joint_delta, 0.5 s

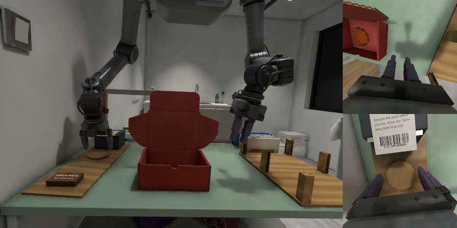R joints -31 7 21 81 -33 -69 14, 64 -386 851, -34 1 -94, 4 100 0, 94. L joints -11 13 -14 95 -66 -66 76, 276 134 958, -4 -21 -98, 7 98 -21, 24. Torso joints 743. Base. Camera 833 -132 1100, -99 7 -12, 7 100 4

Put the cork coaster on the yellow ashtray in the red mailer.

R521518472444530533493500 B500500500
